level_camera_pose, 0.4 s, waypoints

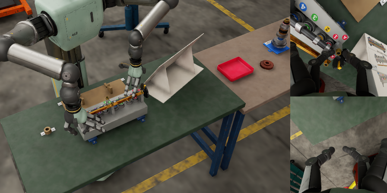R -281 1118 880, 1 100 0, 99 -1 17, 20, tips 0 -19 145, 23 103 129, 0 18 147, -23 103 129. L -50 1277 1338, 0 100 0, 35 0 94, 20, tips 0 20 145, 23 -103 129, 0 -18 147, -23 -103 129. Base. Camera 1438, 0 72 70, 100 0 0
R430780470501600500599499517020t500500500i500500500m500500500r500500500 L488819584500600500535500594020t500500500i500500500m500500500r500500500 B500500500

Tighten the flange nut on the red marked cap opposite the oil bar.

Rt500500499i500501500 L487819584500600499531501595010t500494499i500499499m500506498r500499499
